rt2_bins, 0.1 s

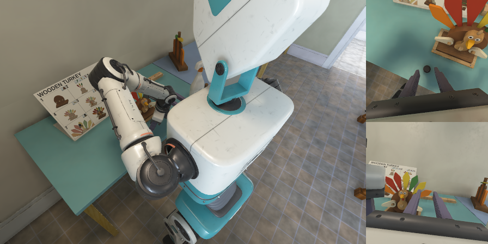R 505 -151 158, 99 15 1, 15 -99 0, 40. L 429 12 67, 27 22 -94, 64 -77 1, 49. Base. Camera -101 334 820, 45 -48 -75, -66 -74 7

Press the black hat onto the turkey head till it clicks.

0 128 128 128 128 128 128 175 128 128 127 127 127 127 158 128 128 128
